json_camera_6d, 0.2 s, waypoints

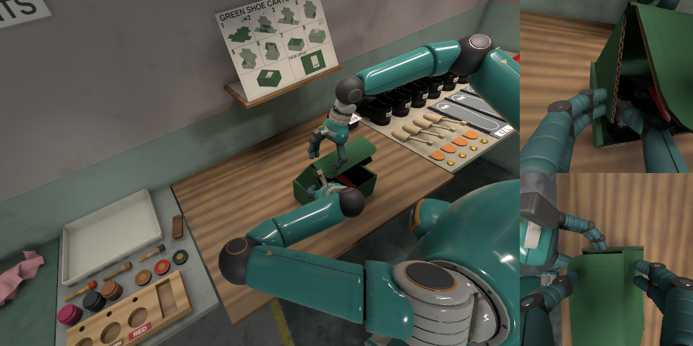R 205 -36 814, -12 77 62, -54 -58 61, 71, tips 0 -44 146, 12 44 147, -12 44 146. L 193 55 861, -12 -7 99, 89 -45 7, 0, tips 0 9 145, 12 -6 146, -12 -6 146. Base. Camera 824, -14 -70 -70
{"right": {"position": [0.205, -0.036, 0.814], "rotation": [-0.833, 0.262, -0.487, -0.540, -0.580, 0.611], "gripper": 0.071, "thumb": [0.000, -0.044, 0.146], "index": [0.012, 0.044, 0.147], "middle": [-0.012, 0.044, 0.146]}, "left": {"position": [0.193, 0.055, 0.861], "rotation": [-0.441, -0.890, -0.118, 0.890, -0.451, 0.073], "gripper": 0.000, "thumb": [0.000, 0.009, 0.145], "index": [0.012, -0.006, 0.146], "middle": [-0.012, -0.006, 0.146]}, "base": [0.000, 0.000, 0.000]}

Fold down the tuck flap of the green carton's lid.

{"right": {"position": [0.198, -0.017, 0.868], "rotation": [-0.835, 0.261, -0.485, -0.537, -0.578, 0.614], "gripper": 0.075, "thumb": [0.000, -0.048, 0.146], "index": [0.012, 0.044, 0.147], "middle": [-0.012, 0.044, 0.146]}, "left": {"position": [0.195, 0.055, 0.860], "rotation": [-0.441, -0.889, -0.121, 0.890, -0.451, 0.066], "gripper": 0.000, "thumb": [0.000, -0.016, 0.129], "index": [0.012, 0.010, 0.138], "middle": [-0.012, 0.012, 0.137]}, "base": [0.000, 0.000, 0.000]}
